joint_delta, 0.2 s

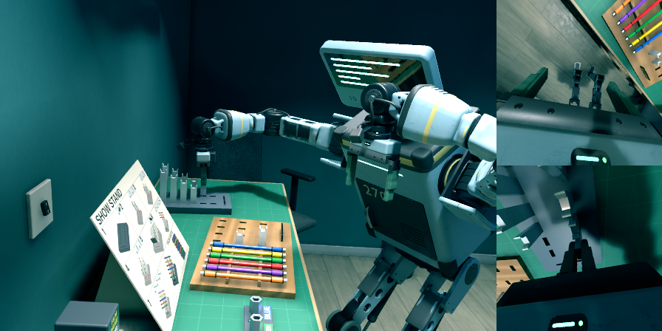R joints 134 82 -104 86 -87 92 -150, 450 -580 82, -5 2 -100, -44 -90 0, 9. L joints 153 42 -88 114 122 -101 76, 398 169 289, 0 0 -100, 0 -100 0, 110. Torso joints 352. Base. Camera 1175 856 601, -52 -81 -27, -85 52 6

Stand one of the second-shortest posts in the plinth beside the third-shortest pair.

R493500498500500491500491 B500500500
